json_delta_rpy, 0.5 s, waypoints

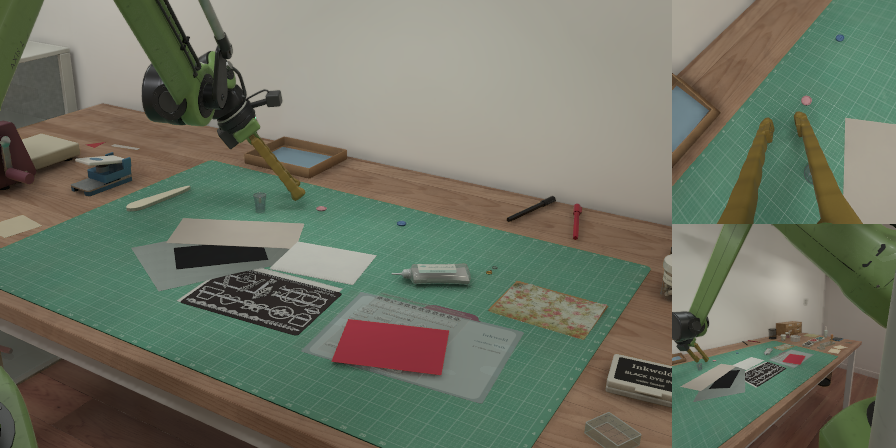R 705 550 34, 56 -14 -82, -24 -97 0, 32. Camera 121 -752 593, 42 81 -41, 89 -46 0

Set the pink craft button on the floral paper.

{"arm": {"position": {"x": 34.0, "y": -57.3, "z": -3.9}, "rotation": {"roll": -0.1, "pitch": -0.2, "yaw": -0.2}}}
